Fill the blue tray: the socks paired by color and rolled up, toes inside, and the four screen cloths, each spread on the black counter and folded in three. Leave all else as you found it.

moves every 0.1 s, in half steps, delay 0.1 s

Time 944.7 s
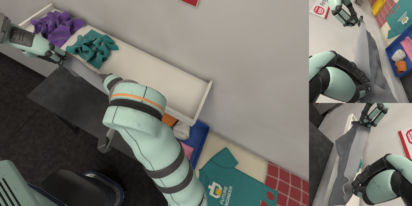C562 R489590303519595527439490578000t512541601i517547605m503544603e530600233 L443591327513594530401510511000t514463602i518452605m503452604e370608324

R480518470497500503500 L479516468494498502500
R484538477494500505500 L484540477491498502500
R487550482492500506500 L487552482490498503500
R487552482490500506500 L487552485491500505500
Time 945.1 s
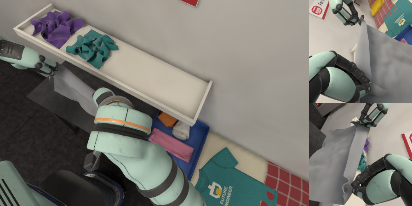C562 R485595297517595525439491579000t512541601i517547605m503544603e532602230 L439595321512595528401510509000t514463602i518452605m503452604e365609324

R488550479490500506500 L487550482491500505500
R488552479492500506500 L486550480490500503500
R490558485492500506500e521522485 L489556483490500503500
R495566491491500508500 L492566491488502505500
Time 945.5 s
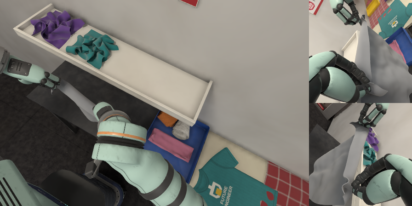C562 R482609293512598518440493580000t512540601i517547605m503544603e538607226 L436609317509598520401507508000t514463602i518452605m503452604e357617327

R498570494491500508500 L496570495487502503500
R497570497491500508500 L497570497487502503500
R496568495489500509500 L496570498488502505500
R496568493489500509500 L496568495490502503500
